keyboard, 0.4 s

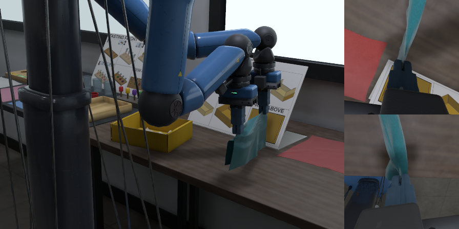R 184 401 1194, 5 100 -3, 87 -6 -48, 2. L 292 400 1384, 5 100 -3, -87 6 49, 2. Base. Camera 553, 0 29 96, 100 -1 0

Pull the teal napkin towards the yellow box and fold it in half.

R> z2 L> a1 z2
